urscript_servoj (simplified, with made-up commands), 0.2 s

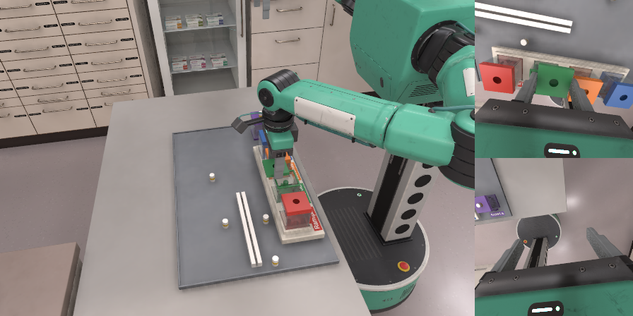R joints 123 61 -93 124 -62 102 -114, 416 -268 317, 0 0 -100, 0 -100 0, 110. L joints 105 57 -107 117 -85 83 -125, 513 275 127, 0 0 -100, -5 -100 0, 55. Torso joints 665. Base. Camera 709 896 716, -12 -74 -66, -98 19 -3
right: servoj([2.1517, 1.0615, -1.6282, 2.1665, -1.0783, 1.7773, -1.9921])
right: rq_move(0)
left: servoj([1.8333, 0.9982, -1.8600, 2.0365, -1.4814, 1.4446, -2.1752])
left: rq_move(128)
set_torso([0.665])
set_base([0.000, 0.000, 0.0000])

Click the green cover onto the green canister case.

right: servoj([2.1506, 1.0616, -1.6290, 2.1652, -1.0800, 1.7774, -1.9939])
left: servoj([1.8373, 1.0661, -1.8598, 2.0879, -1.4846, 1.4573, -2.1778])
left: rq_move(153)
set_base([0.000, 0.000, 0.0001])
